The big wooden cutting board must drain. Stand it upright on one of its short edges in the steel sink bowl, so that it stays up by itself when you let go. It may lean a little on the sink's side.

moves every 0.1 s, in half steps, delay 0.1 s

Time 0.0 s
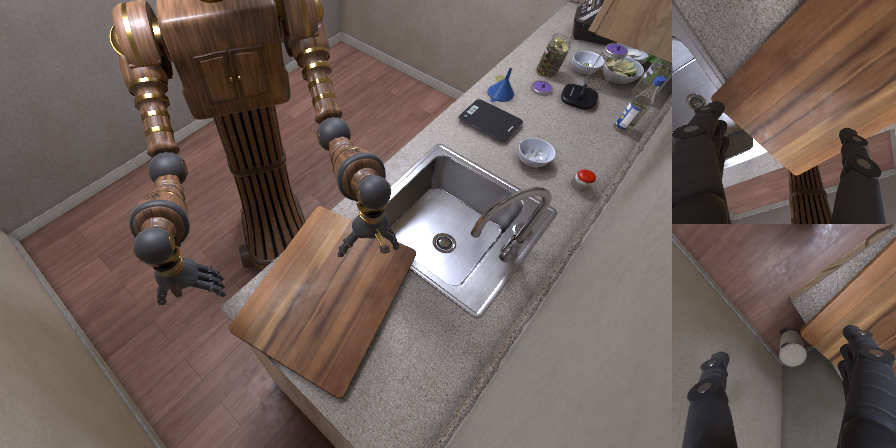C556 R401725348500600500596500527126t500425645i523574647m500574647r477574647e379696426 L515725381500600500404500473126t500576645i523426647m500426647r477426647e493696458

hold
R499500498497500500500 L496498495498502501500
R495502494494502499500 L490498490496506501500
R483504488490504497500 L479498478491510502500
R472506483484504495500 L468500467488516504500
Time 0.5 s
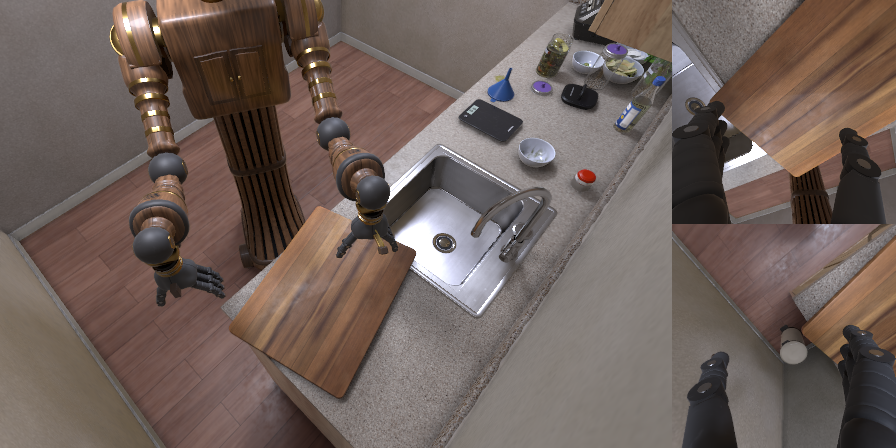C556 R400725347500600497597500526126t500425645i523574647m500574647r477574647e379696426 L514725379499600498403499476126t500576645i523426647m500426647r477426647e493695458

R458502484478506494500 L456496458483524508500
R444496489472510493500 L446492455480528507500
R433486501472512493500 L441488455479530508500
R425476514474512495500 L439486459480530510500
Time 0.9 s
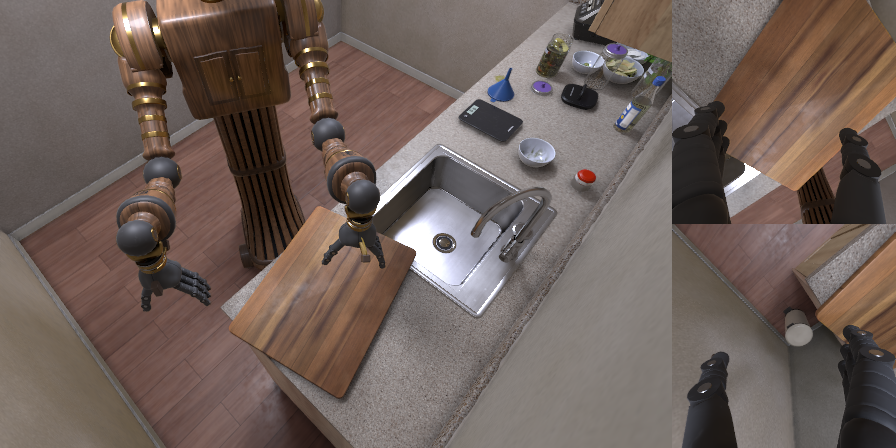C556 R390725344504598479598500520126t500425645i523574647m500574647r477574647e371704430 L503724369493599486400492494126t500576645i523426647m500426647r477426647e489694456

R422468523475512496500 L437484463482532509500
R422464529478512497500 L436482465482532509500
R423462531479512496500 L435480467480532510500
R424462532480512497500 L434478469482532509500
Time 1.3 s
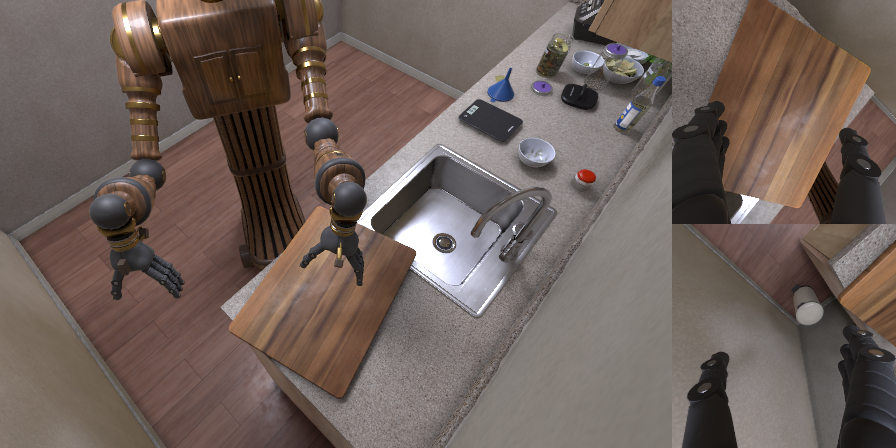C556 R371717349504591459599500510126t500425645i523574647m500574647r477574647e350715439 L487720360480594474404485523126t500576645i523426647m500426647r477426647e483692454

R424462535482512499500 L433478471482532509500
R424462535482514499500 L433478471482532509500
R430464533483512500500 L434478472482532509500
R439466529486510501500 L432476473482530509500
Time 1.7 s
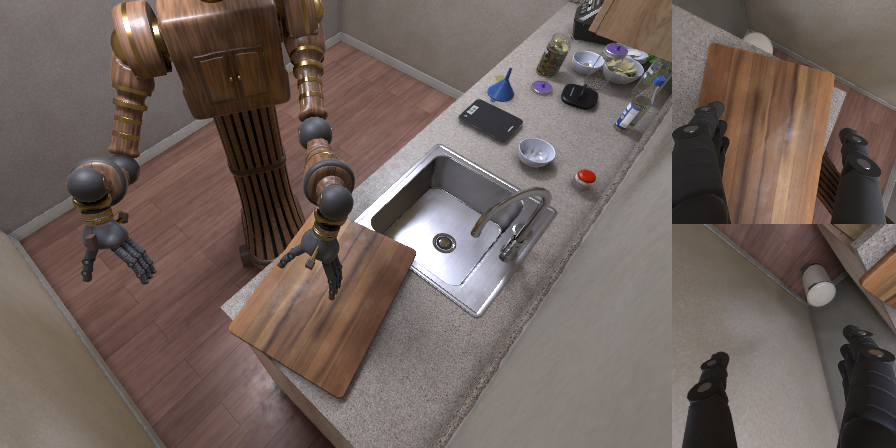C556 R357709356501585448600500501126t500425645i523574647m500574647r477574647e332715445 L474716354468590469412484545126t500576645i523426647m500426647r477426647e480690453

R456474521488508501500 L431478475482530509500
R471482514493506500500 L431478475479532508500
R485490506 L431478475479532508500
L430478477480532507500
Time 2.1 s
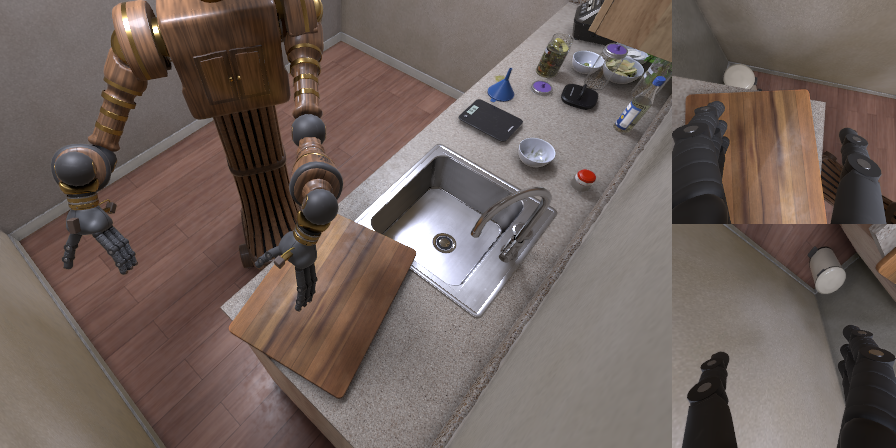C556 R348704360498581441600500496126t500425645i523574647m500574647r477574647e315711451 L459711348455583466426488567126t500576645i523426647m500426647r477426647e476686450

L429476479480530507500
L427476480480530507500
L422476483478530507500
L419474486478530507500
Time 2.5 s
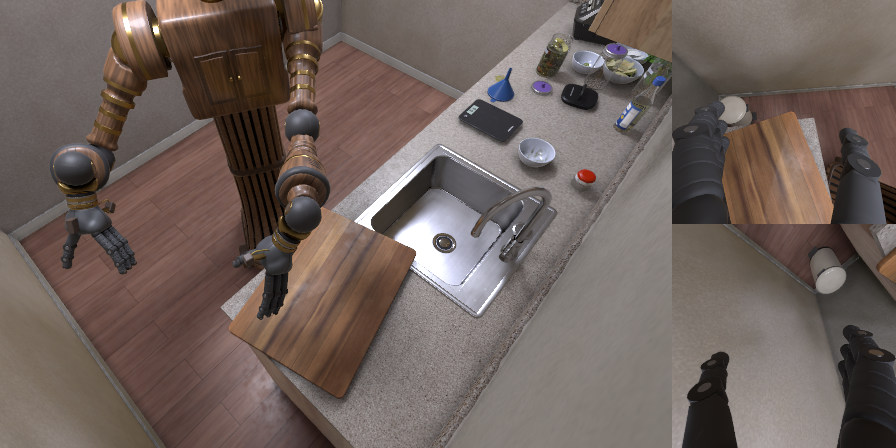C556 R348704360498581442600500496126t500425645i523574647m500574647r477574647e314710451 L442706343443575466445495583126t500576645i523426647m500426647r477426647e472679447

L423476488479528506500
L432476489480524503500
L445484494484516502500
L462488496491510502500
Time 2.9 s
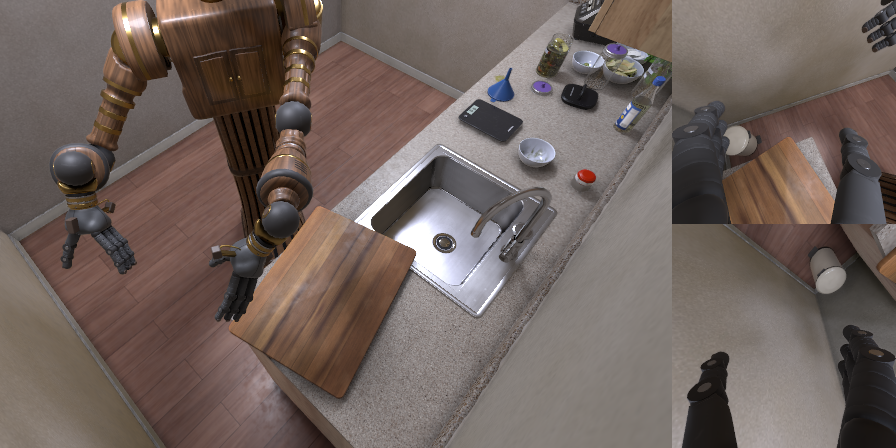C556 R348704360498581442600500496126t500425645i523574647m500574647r477574647e314710451 L426701341434568468462508592126t500576645i523426647m500426647r477426647e467670445

L482494499496506501500
L493496500
hold
hold
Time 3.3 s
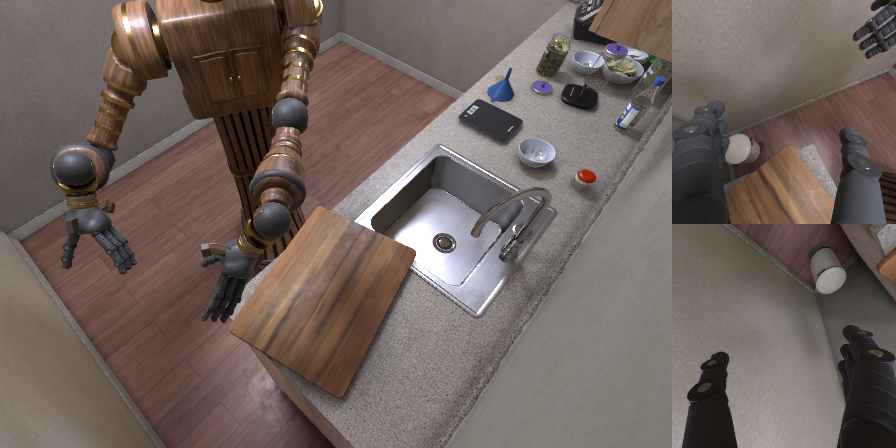C556 R348704360498581442600500496126t500425645i523574647m500574647r477574647e314710451 L422700340433567468466510593126t500576645i523426647m500426647r477426647e465667444

hold
R498502501 L501502502
R498508501e495508504 L501510502e500512500
R501518502e497520502 L500518500e500520500
R501528502e498532501 L500528500e500530500
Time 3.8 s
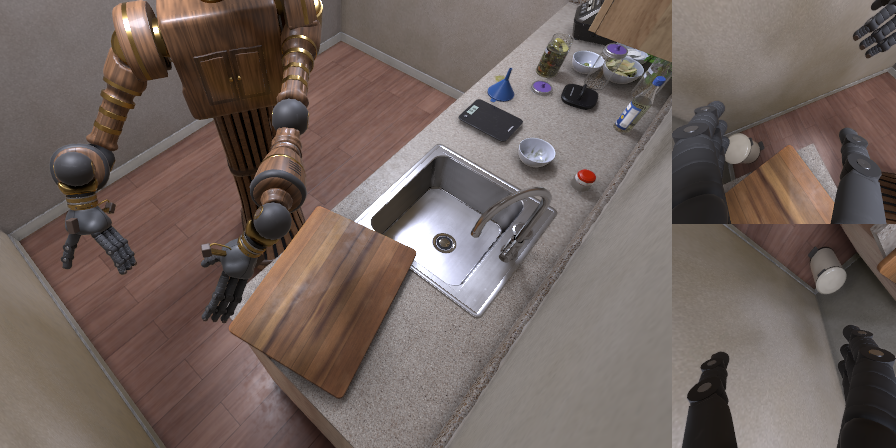C556 R348706360498581442600500496126t500425645i523574647m500574647r477574647e314712452 L422701340433567468466510593126t500576645i523426647m500426647r477426647e465670445

R500538500e498538501 L500536500e500538500
R499546498e498542504 L500546500e500542500
R500548500e498544507 L500550500e500542500
R501544502e498542504 L500544500e500540500
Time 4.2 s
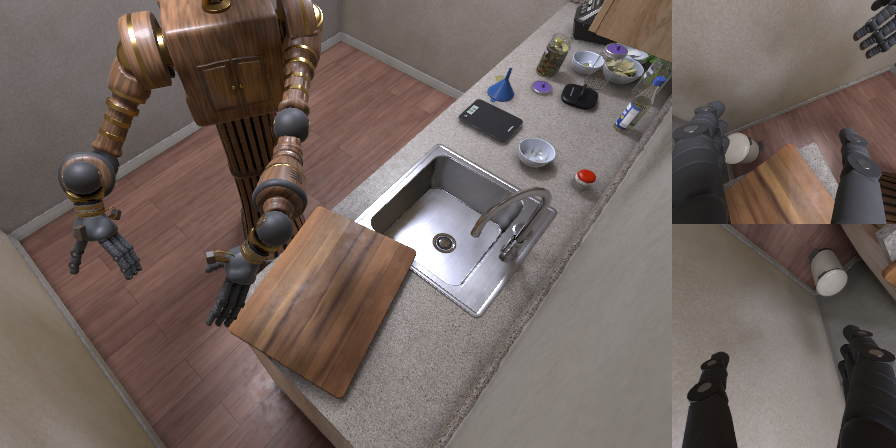C556 R348714360498581442600500496126t500425645i523574647m500574647r477574647e313718452 L422709340433567468466510593126t500576645i523426647m500426647r477426647e465676445

R501538502e498540501 L500538500e500540500
R500538500e498540501 L500536500e500540500
R500536500e499540498 L501536502e500540500
R500538500e498540501 L500538500e500542500
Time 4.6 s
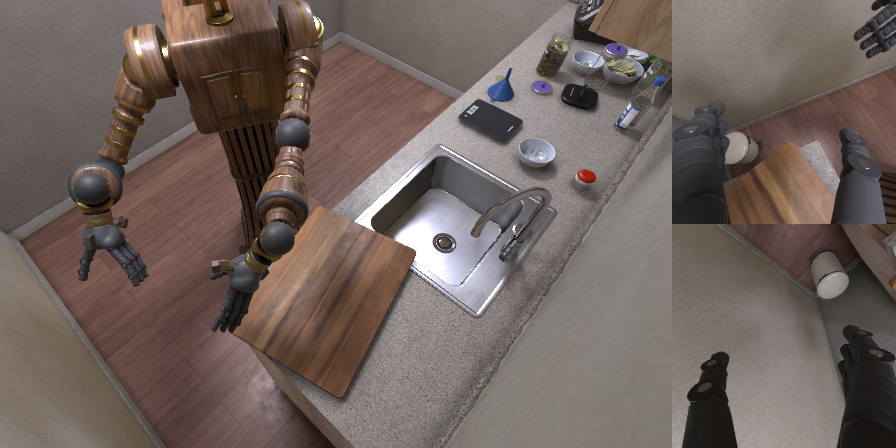C556 R348723360498581441600500496126t500425645i523574647m500574647r477574647e313727452 L422719340433567468465510593126t500576645i523426647m500426647r477426647e465685445

R501540502e498540501 L500542500e500542500
R500540503e498540501 L498540501e500540500
R500536500e497540500 L498536501e500540500
R500538500e498540501 L500536500e500540500
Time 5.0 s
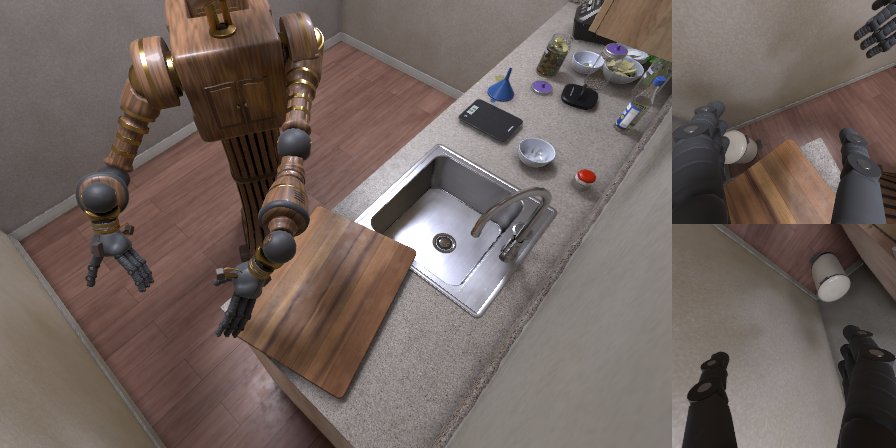C556 R348732360498581442600500496126t500425645i523574647m500574647r477574647e313736452 L422728340433567468465510593126t500576645i523426647m500426647r477426647e465694445

R500538500e498540501 L501538502e500540500
R500536500e498538501 L501536502e500540500
R500538500e498538501 L500538500e500538500
R501538502e498540501 L500538500e500538500
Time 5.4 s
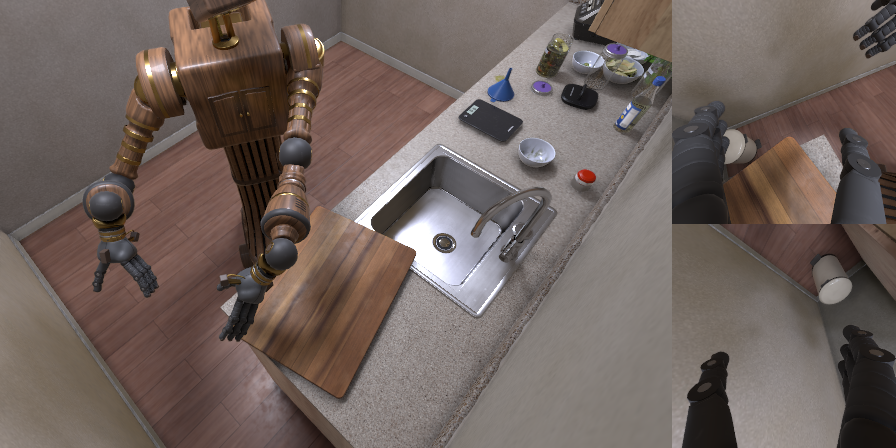C556 R348740360498581442600500496126t500425645i523574647m500574647r477574647e313745452 L422736340433567468466510593126t500576645i523426647m500426647r477426647e465703445

R501538502e498540501 L500536500e500540500
R500536500e497538500 L500536500e500540500
R500538500e498540501 L500538500e500540500
R500538500e498540501 L500540500e500540500
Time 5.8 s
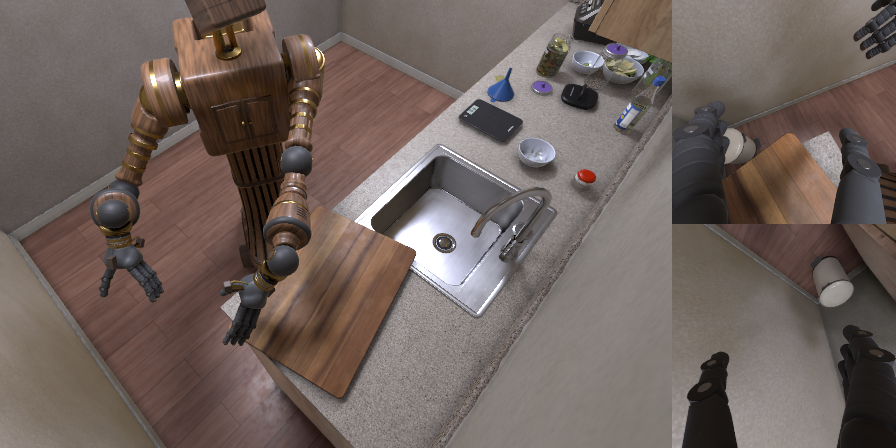C556 R348749360498581442600500496126t500425645i523574647m500574647r477574647e313753452 L422744340433567468465510593126t500576645i523426647m500426647r477426647e465711445

R501540502e498540501 L500540500e500542500
R501538502e498540501 L501538502e500542500
R500536500e498538501 L501536502e500540500
R500530500e499536498 L498530501e500536500
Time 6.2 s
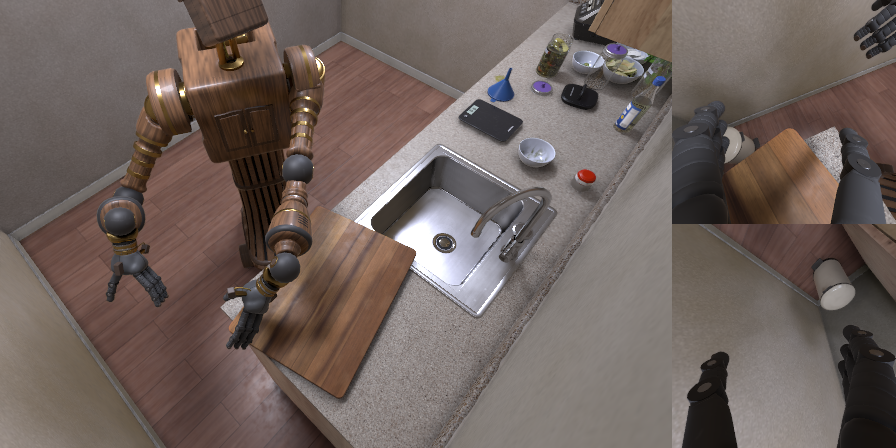C556 R348759360498581442600500496126t500425645i523574647m500574647r477574647e314764452 L422754340433567468465510593126t500576645i523426647m500426647r477426647e465722445

R498522501e498532494 L498522501e499532498
R498512501e498518497 L500512500e500520500
R500502500
hold
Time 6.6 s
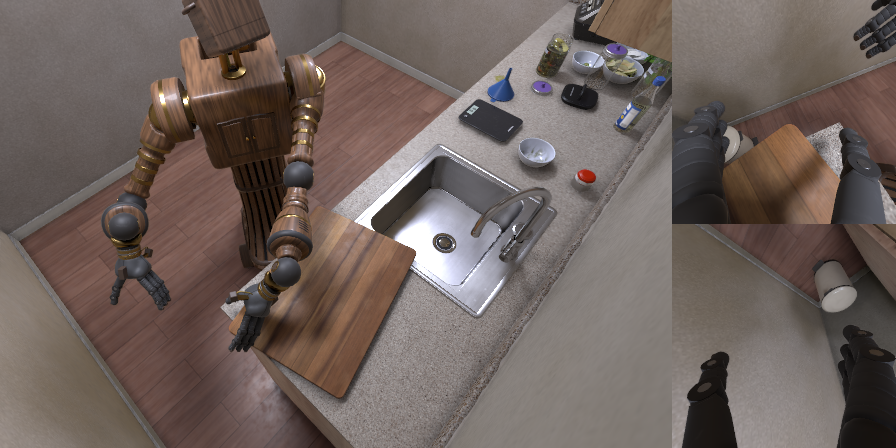C556 R348763360498581442600500496126t500425645i523574647m500574647r477574647e313768451 L422758340433567468465510593126t500576645i523426647m500426647r477426647e465726444

L500500503
hold
hold
hold
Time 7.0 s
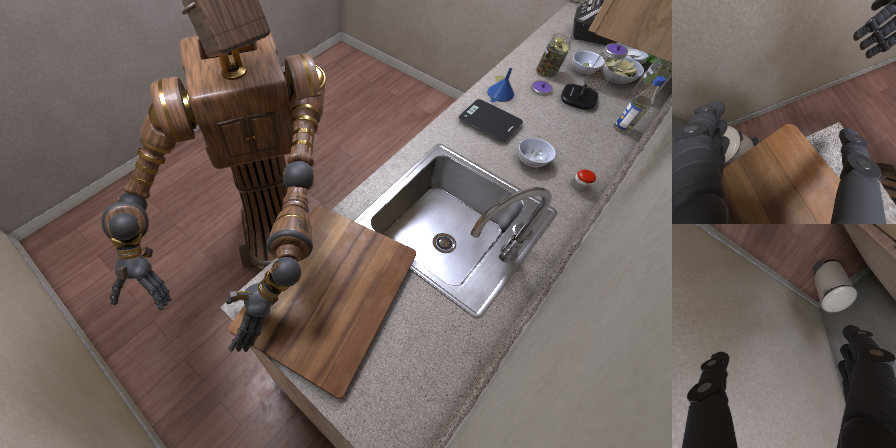C556 R348763360498581442600500496126t500425645i523574647m500574647r477574647e314768451 L422758340433567468466510593126t500576645i523426647m500426647r477426647e465726444

L500502500
L499504498
L499508498
L498510497
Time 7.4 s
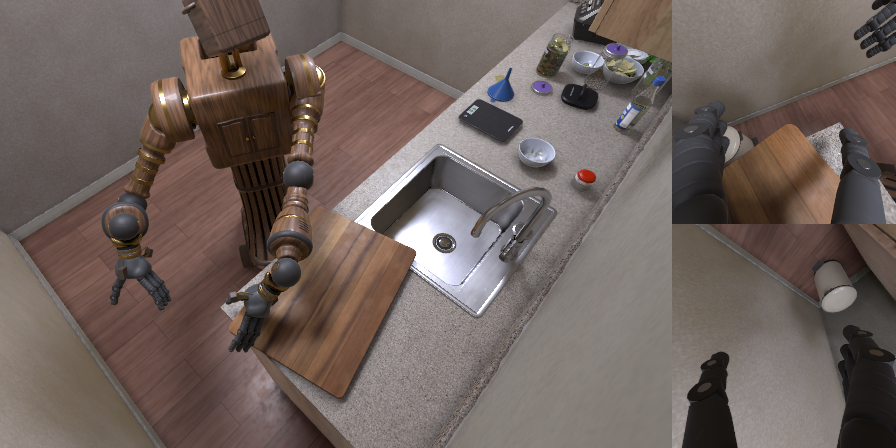C556 R348763360498581442600500496126t500425645i523574647m500574647r477574647e314768451 L422759340433567468466510593126t500576645i523426647m500426647r477426647e465725444

L498512497
L499508498
L500508500
L500510500
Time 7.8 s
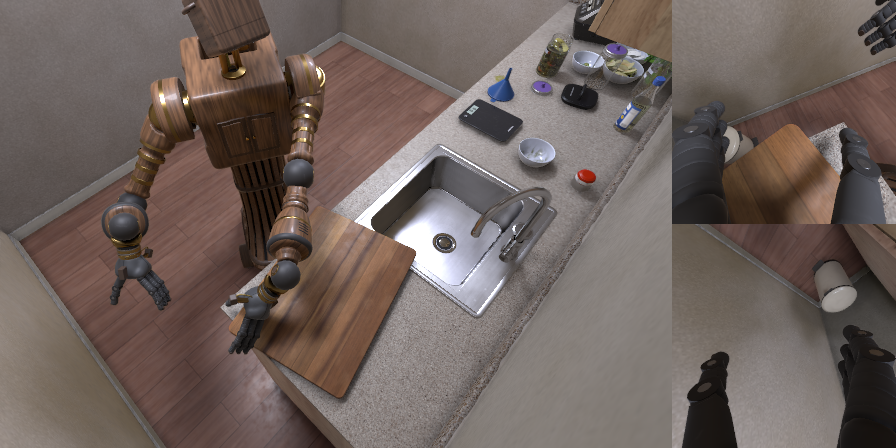C556 R348763360498581442600500496126t500425645i523574647m500574647r477574647e314768451 L421761339433567468466510593126t500576645i523426647m500426647r477426647e466723444

L500512500
L500512500
L500510500
L500508500
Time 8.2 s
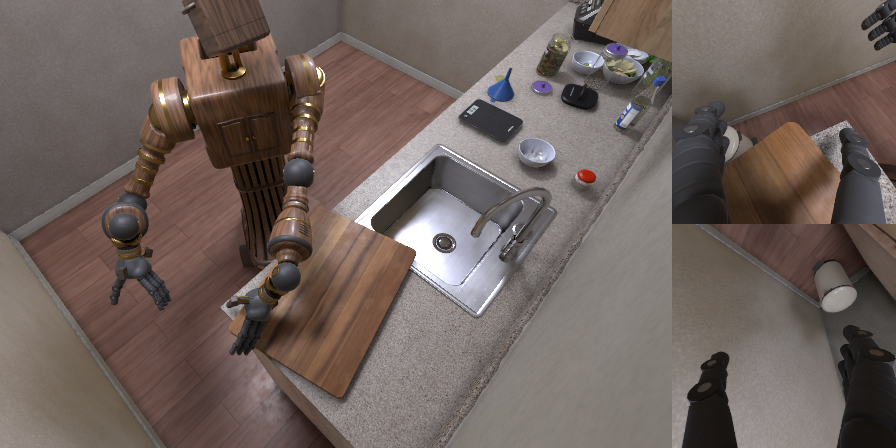C556 R348763360498581442600500496126t500425645i523574647m500574647r477574647e314768451 L421764339433567468466510593126t500576645i523426647m500426647r477426647e466722444

L500510500
L500510500
L500510500
L500510500
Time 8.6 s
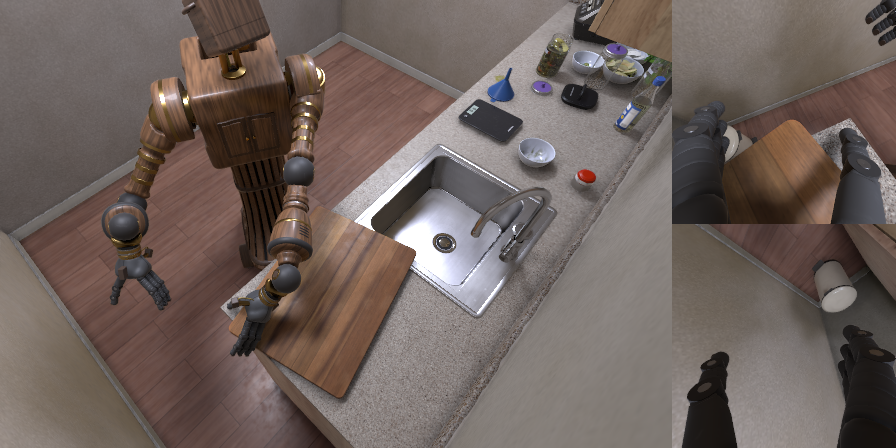C556 R348763360498581442600500496126t500425645i523574647m500574647r477574647e314768451 L421766339433567468466510593126t500576645i523426647m500426647r477426647e466720443

L501510502e500486500
L501510502e501488502
L500510503e498508501
L500512503e498518504
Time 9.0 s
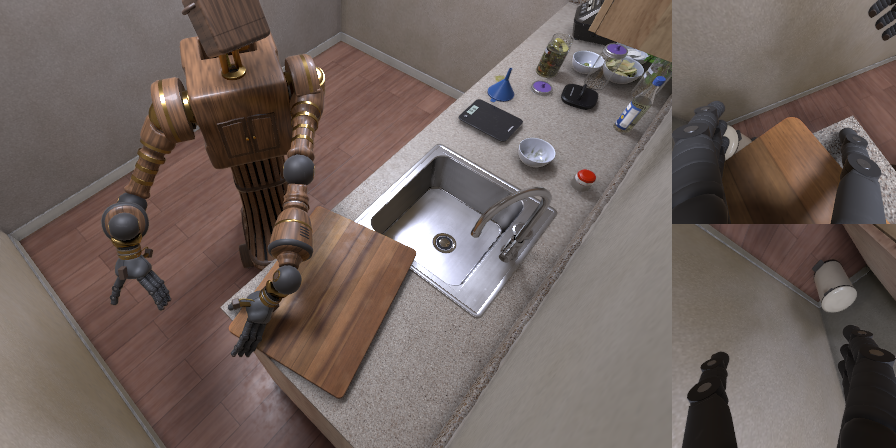C556 R348763360498581442600500496126t500425645i523574647m500574647r477574647e314769451 L421768339433567467466511593126t500576645i523426647m500426647r477425646e466718443

L501514502
R500500500 L500500500500500500500r500502501
Lr500503501
hold
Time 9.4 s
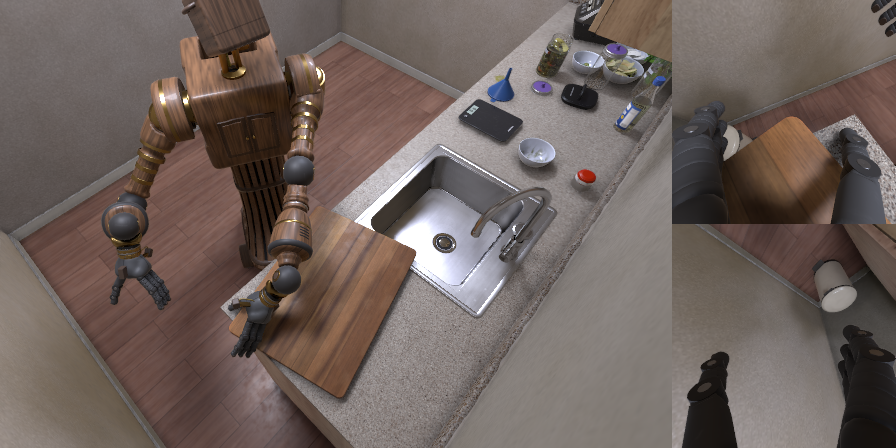C556 R348763360498581442600500496126t500425645i523574647m500574647r477574647e314768451 L421769339433567467466512593126t500576645i523426647m500426647r477424646e466719443

Lr500503501
hold
hold
L501500502
L504500502503498500500r500502501e501516502
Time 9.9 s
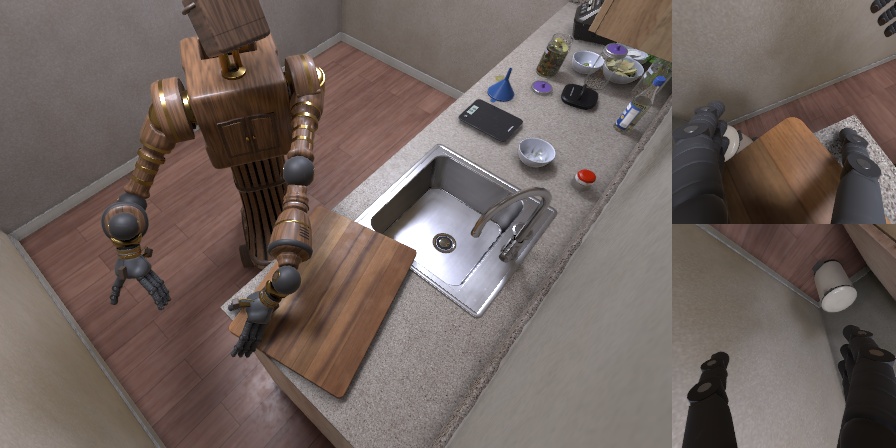C556 R348763360498581442600500496126t500425645i523574647m500574647r477574647e314768451 L421769339433567467466512593126t500576645i523426647m500426647r477426646e466719443

L510498503504496499500
L520498503506492498500
L531498502505488496500
L543500500505484494500r500502501
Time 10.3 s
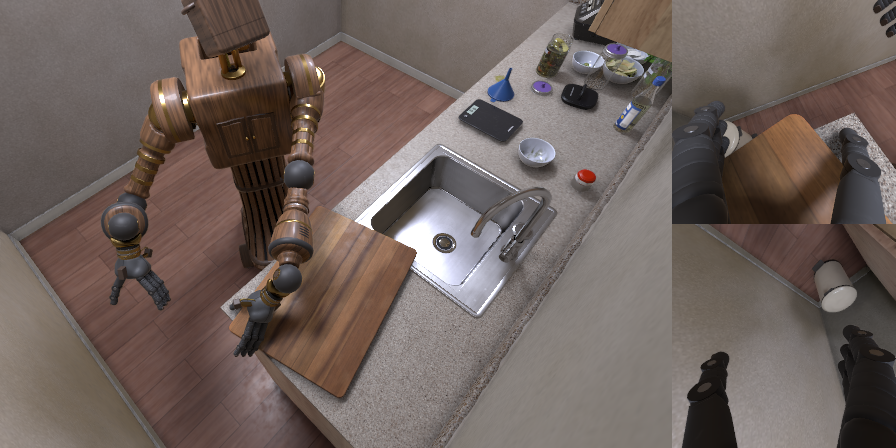C556 R347763360498581442600500496126t500425645i523574647m500574647r477574647e314768451 L424768339435568467463510592126t500576645i523426647m500426647r477426646e466725444

L552504496507482492500
L561506491510480493500
L570510490512476493500
L576510488511474494500
